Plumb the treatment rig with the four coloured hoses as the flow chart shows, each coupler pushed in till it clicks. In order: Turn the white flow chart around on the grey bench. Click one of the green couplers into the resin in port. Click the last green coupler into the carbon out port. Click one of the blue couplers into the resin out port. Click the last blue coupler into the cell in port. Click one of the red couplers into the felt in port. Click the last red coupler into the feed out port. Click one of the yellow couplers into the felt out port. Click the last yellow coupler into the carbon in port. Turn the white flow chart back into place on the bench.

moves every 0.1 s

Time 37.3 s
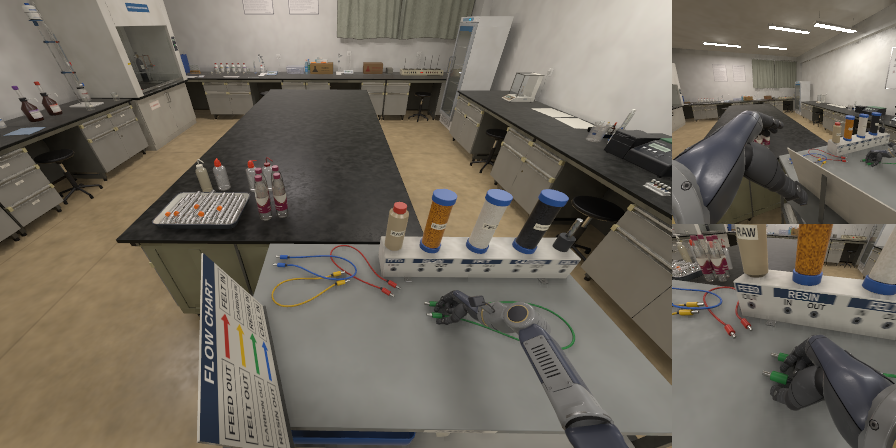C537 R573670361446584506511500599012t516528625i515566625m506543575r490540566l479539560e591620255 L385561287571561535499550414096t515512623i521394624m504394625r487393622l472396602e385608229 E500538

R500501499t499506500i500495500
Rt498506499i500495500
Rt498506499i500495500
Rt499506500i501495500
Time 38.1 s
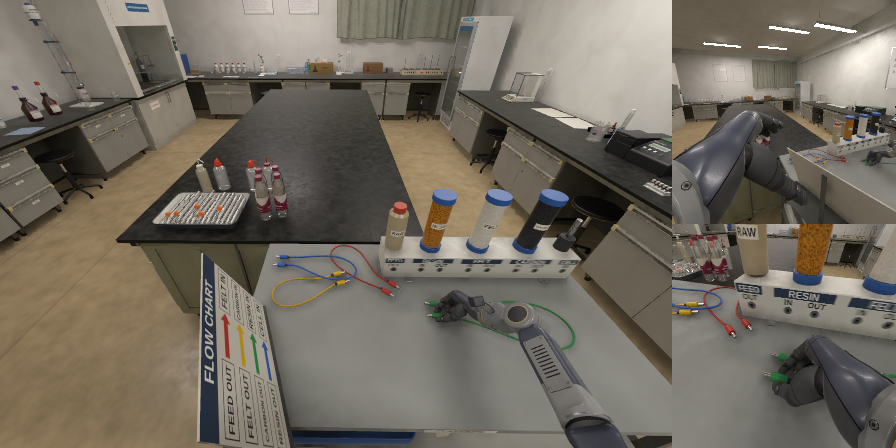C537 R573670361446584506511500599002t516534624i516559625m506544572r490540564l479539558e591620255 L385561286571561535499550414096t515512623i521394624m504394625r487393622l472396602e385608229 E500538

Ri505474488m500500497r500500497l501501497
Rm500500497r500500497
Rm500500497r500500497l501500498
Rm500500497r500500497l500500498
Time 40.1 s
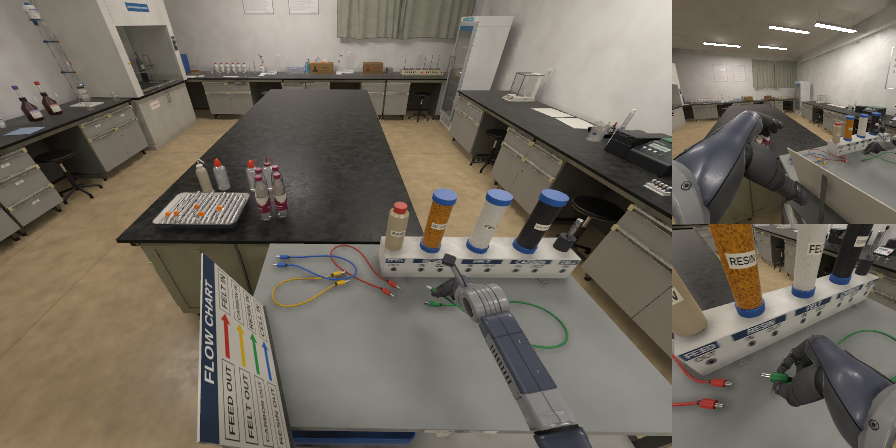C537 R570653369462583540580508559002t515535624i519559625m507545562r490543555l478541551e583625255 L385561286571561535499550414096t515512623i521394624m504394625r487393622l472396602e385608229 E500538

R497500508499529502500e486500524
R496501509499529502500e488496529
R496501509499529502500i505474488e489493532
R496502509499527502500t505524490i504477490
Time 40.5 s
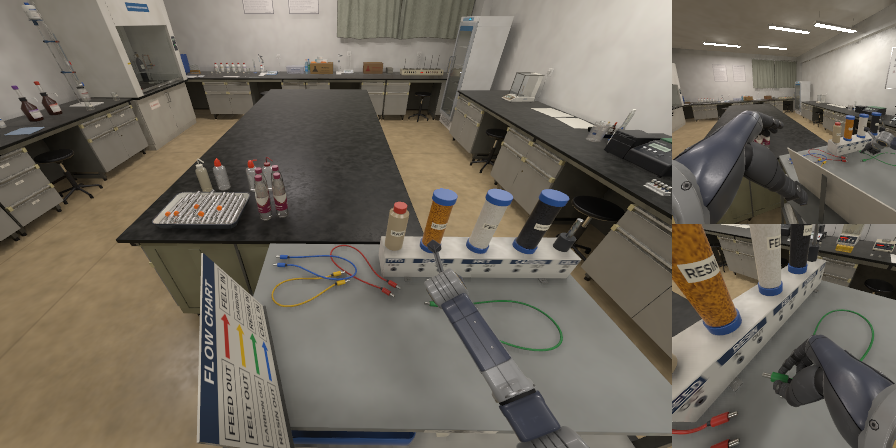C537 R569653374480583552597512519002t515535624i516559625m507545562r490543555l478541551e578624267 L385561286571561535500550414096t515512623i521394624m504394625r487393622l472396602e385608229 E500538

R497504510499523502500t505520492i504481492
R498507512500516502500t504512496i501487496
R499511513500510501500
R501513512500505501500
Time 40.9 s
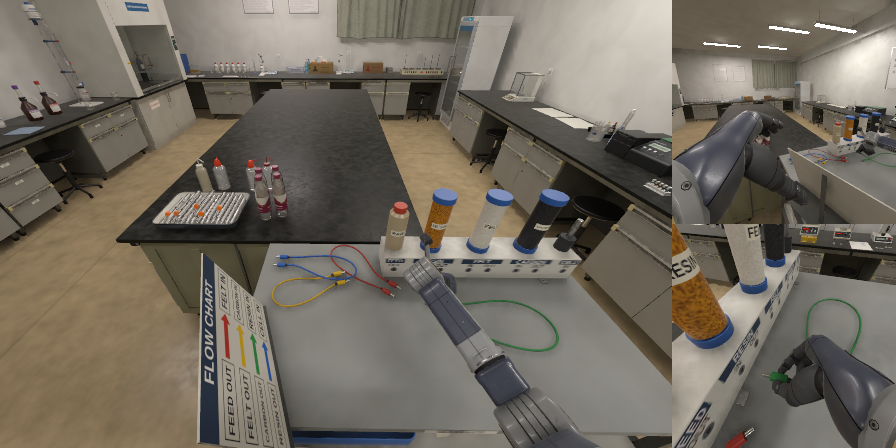C537 R568657380490583555599514497003t517535624i517560626m507545562r490543555l478541551e573620278 L385561286571561535500550414096t515512623i521394624m504394625r487393622l472396602e386608229 E500538

R501513511500502500500t503513496i501486495
R501511508t502516494i502483493
R501507505t501512496i501488495
R501503503i502488496
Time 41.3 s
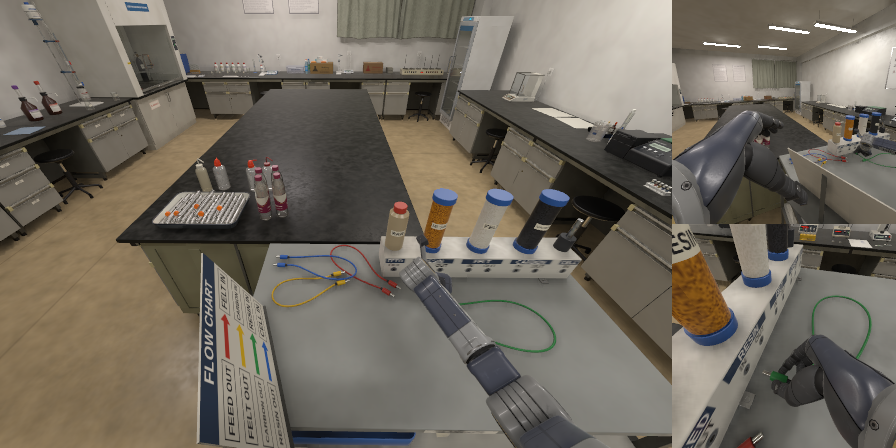C537 R569662384491583555599513496003t518534624i516559625m507545562r490543555l478541551e571618282 L385561286571561535500550414096t515512623i521394624m504394625r487393622l472396602e385608229 E500538

hold
hold
hold
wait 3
R502500498
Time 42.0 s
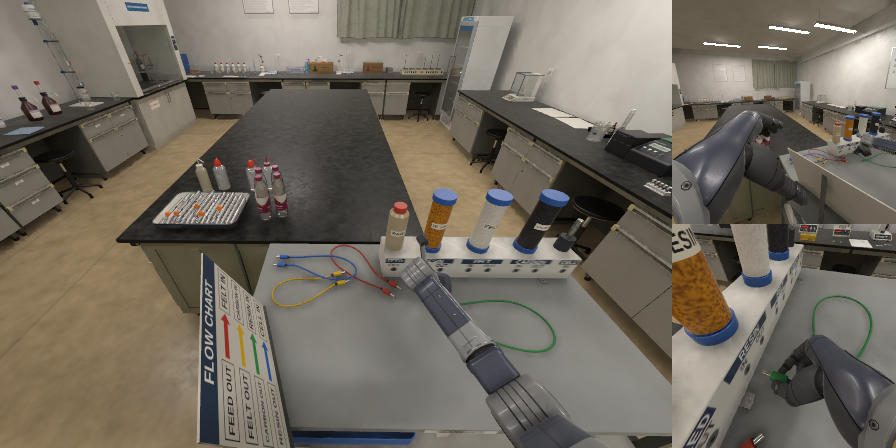C537 R569662384491583555599513496003t518534624i516560625m507545562r490543555l478541551e571618282 L385561286571561535499550414096t515512623i521394624m504394625r487393622l472396602e385608229 E500538

hold
R501499499
hold
hold
R500500501t500512497
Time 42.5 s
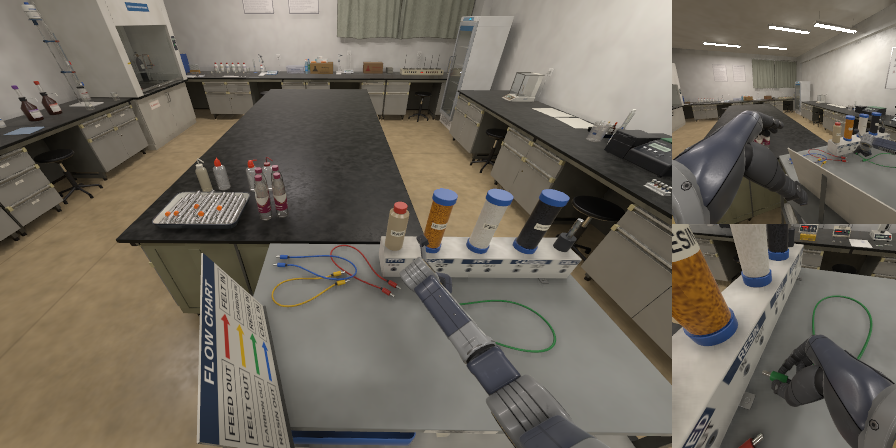C537 R569662384491583555599513496003t518534624i516560625m507545562r490543555l478541551e571618282 L385561286571561535499550414096t515512623i521394624m504394625r487393622l472396602e385608229 E500538

R500499503
R500499505
R499499507500499501500
R499499508
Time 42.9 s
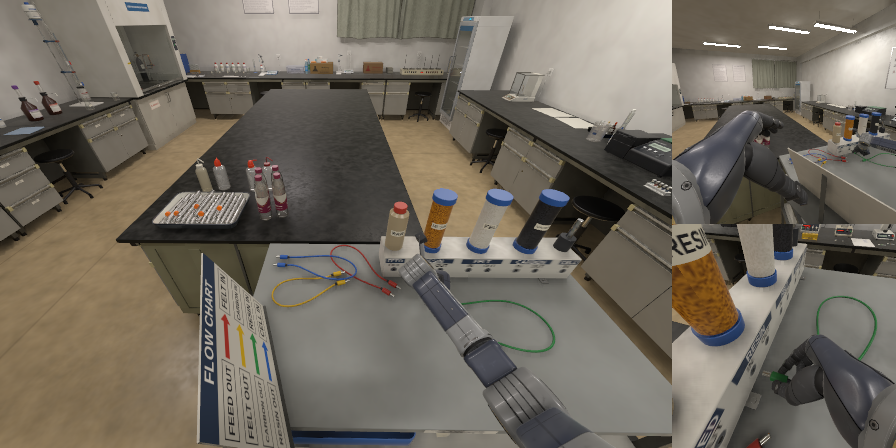C537 R568662387490583555599514497003t517534625i516560625m507545562r490543555l478541551e570617284 L385561286571561535500550414096t515512623i521394624m504394625r487393622l472396602e385608229 E500538

R500498508
R500499507
R500499506500499500500
R501499504
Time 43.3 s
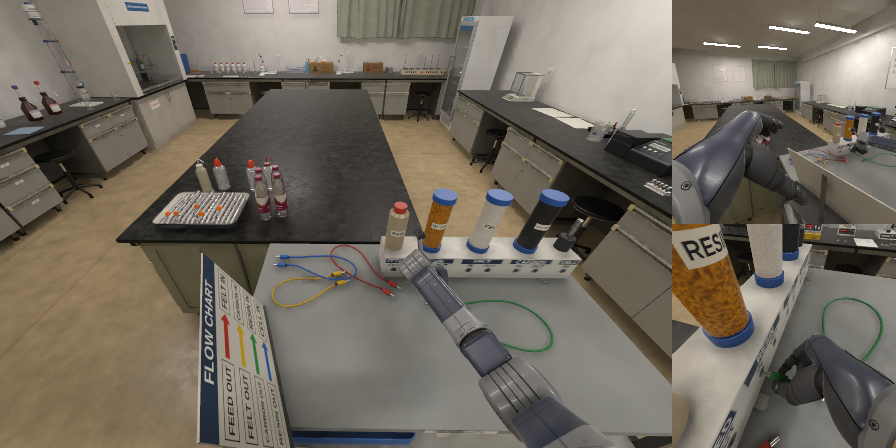C537 R568662390489583554599514498003t517534625i516560625m507545562r490543555l478541551e569614288 L385561286571561535500550414096t515512623i521394624m504394625r487393622l472396602e386608229 E500538

R501500503
R501499502
R501499502
hold
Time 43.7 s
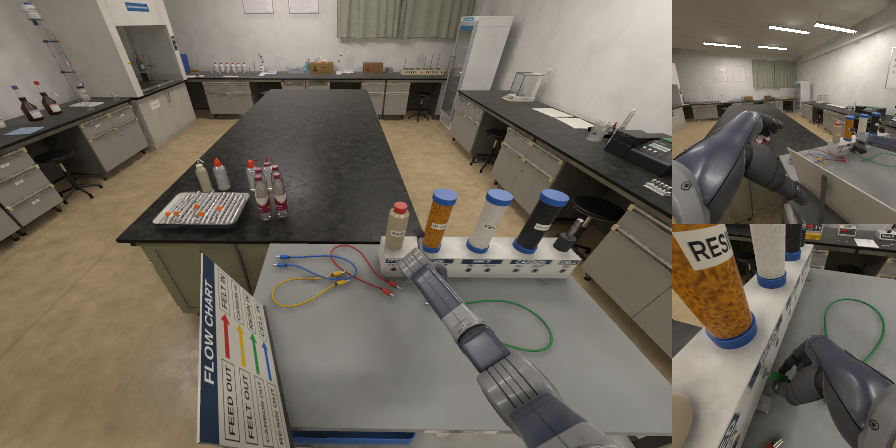C537 R568662392489583554599514498003t517534625i516560625m507545562r490543555l478541551e568613289 L385561286571561535500550414096t515512623i521394624m504394625r487393622l472396602e385608229 E500538

R500499501
hold
R501500500500500500500t500513495i502486495
Rt501516494i503483494
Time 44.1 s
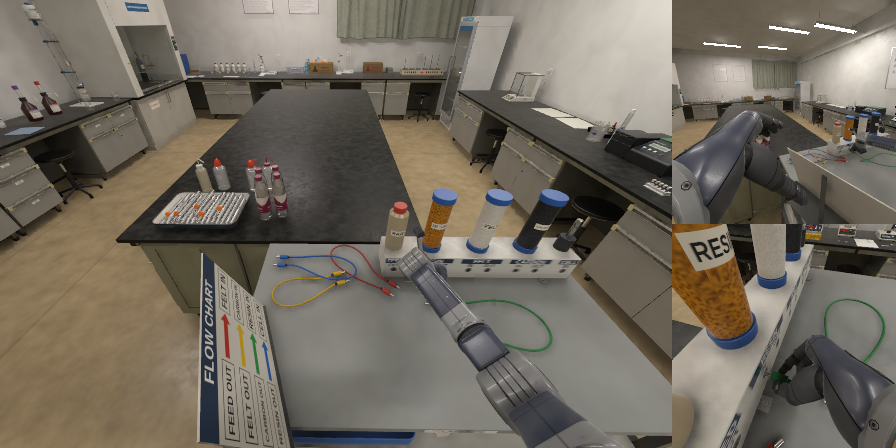C537 R568662392489583554599514498003t517535624i516560625m507545562r490543555l478541551e568613290 L385561286571561535499550414096t515512623i521394624m504394625r487393622l472396602e385608229 E500538

Rt501519493i503481492
Rt503525490i505475489
R501499502t503530486i506470485
R501499504t504532485i507468484
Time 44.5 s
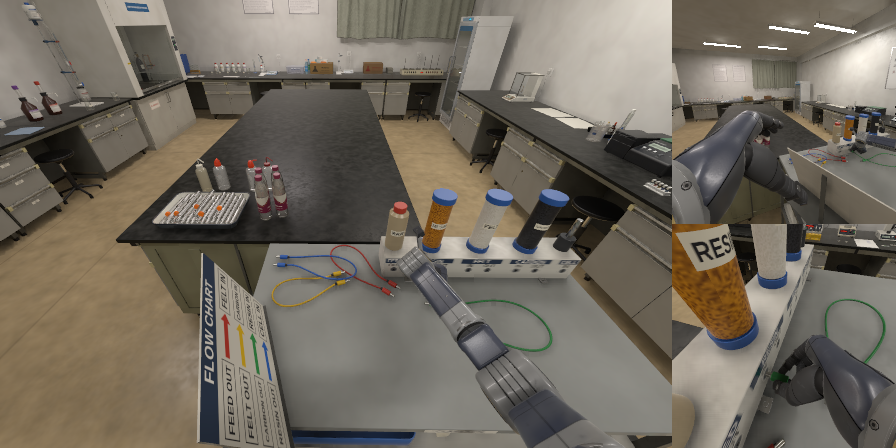C537 R568662393490584554599514498002t516535624i516559625m507545562r490543555l478541551e568613290 L385561286571561535499550414096t515512623i521394624m504394625r487393622l472396602e385608229 E500538

R500499504i507468483
R499499505
R499499505
R499499504
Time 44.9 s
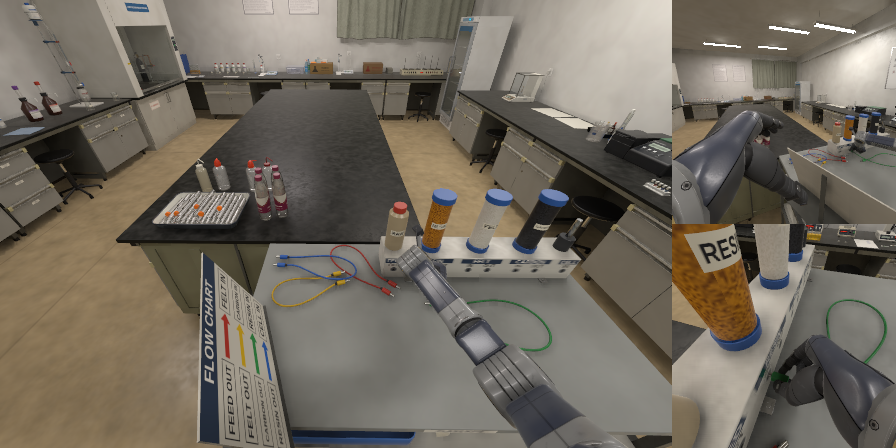C537 R568662394490584554599514497001t516536624i516559625m507545562r490543555l478541551e567612292 L385561286571561535499550414096t515512623i521394624m504394625r487393622l472396602e385608229 E500538

hold
R499499503
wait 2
R498499504
R497499506
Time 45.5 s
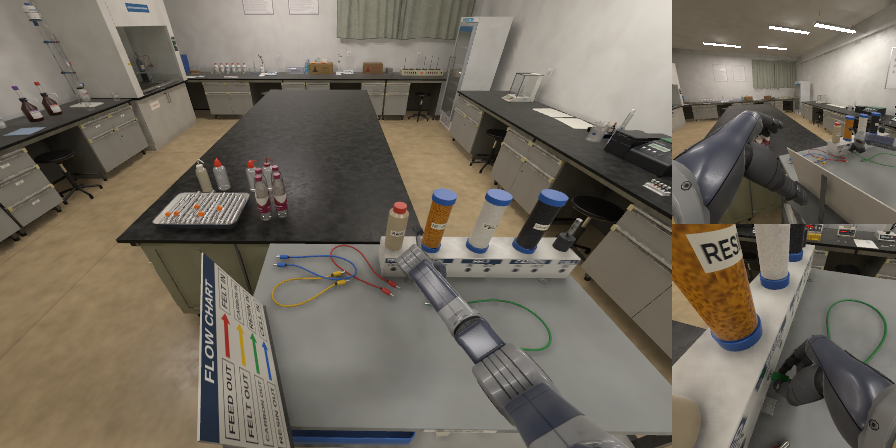C537 R568662394490584554599514497001t516536624i516559625m507545562r490543555l478541551e567611293 L385561287571561535499550414096t515512623i521394624m504394625r487393622l472396602e385608229 E500538

R496498507
R495498509
R494499510
R493498511
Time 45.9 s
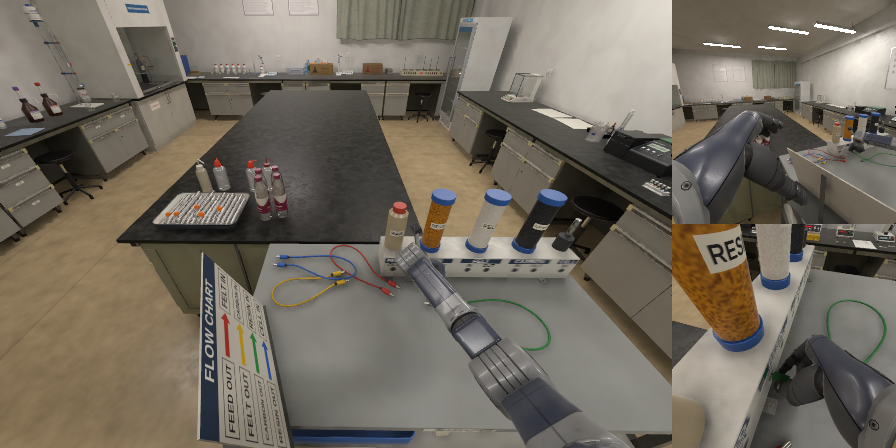C537 R567661396490584553599514496001t514537624i516560625m507545562r490543555l478541551e565610295 L385560287571561535499550414096t515512623i521394624m504394625r487393622l472396602e385608230 E500538

R492498512t505531485
R492499512
R492499509
hold
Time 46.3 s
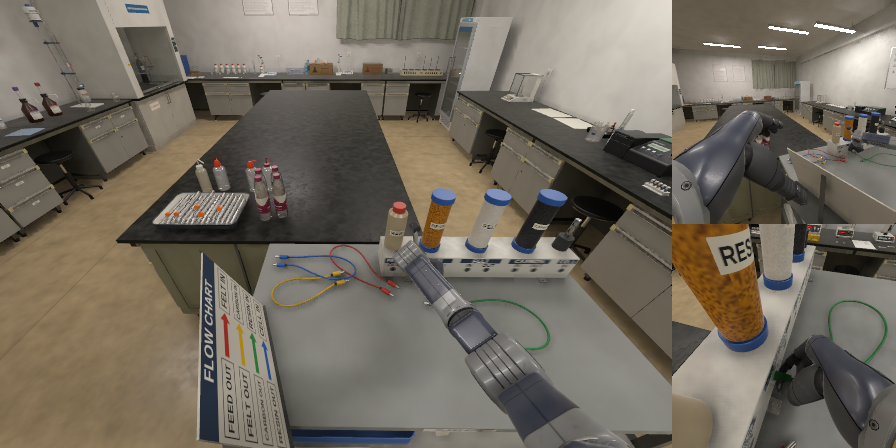C537 R567661397491584553599513496000t513539623i515562626m507545562r490543555l478541551e564609296 L385560287571561535499550414096t515512623i521394624m504394625r487393622l472396602e385608230 E500538

hold
hold
R494499506t505522490i505472488
R495499505t502508497i502490497
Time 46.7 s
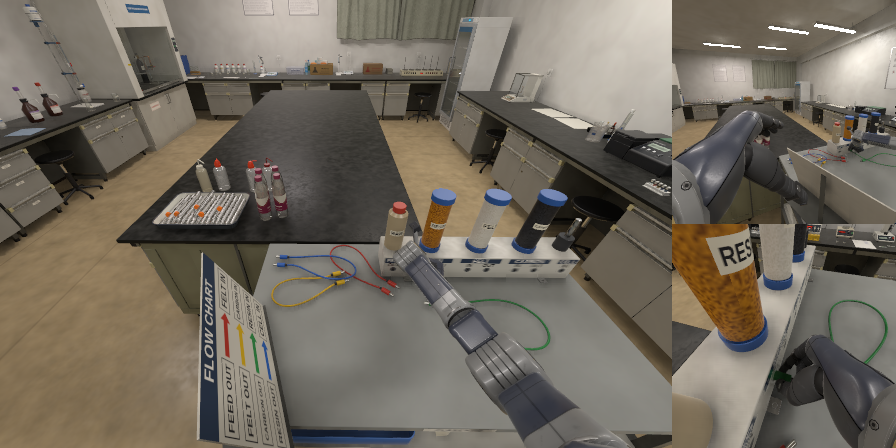C537 R567661397491584553599514496000t513539623i515563626m507545562r490543555l478541551e564609296 L385560287571561535499550414096t515512623i521394624m504394625r487393622l472396602e385608230 E500538

R496500503t500499500i500501500
R498500500t500497500i499501500e505500498
R500499497t500495501i500501500e506501497
R501498494t500494500i500501499
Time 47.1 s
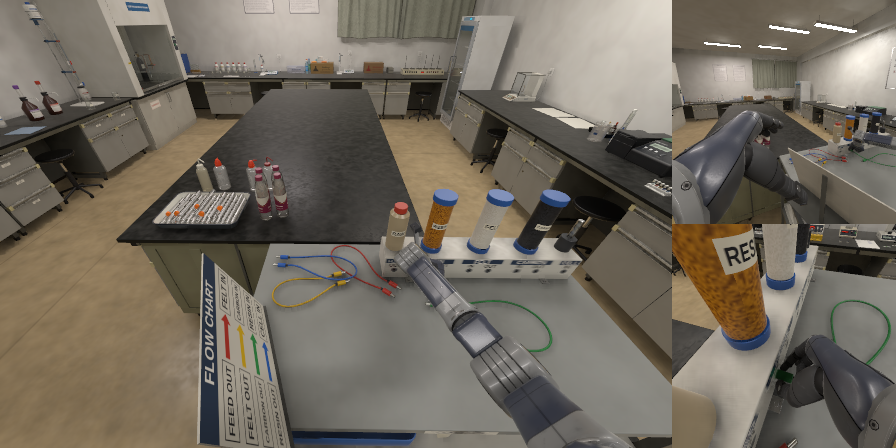C538 R567661396490583554599514498006t512536623i515568626m507545562r490543555l478541551e566609293 L385561286571561535499550413096t515512623i521394624m504394625r487393622l472396602e386608228 E500538

R501495494t501490501i500503499m500499505r500498504l500500503
R501490494t502491501i500503499m500499506r500499503l500499503
R501484494m500500507r500498507l501498506
R500480493i500499500m499500506r500499504l500499504
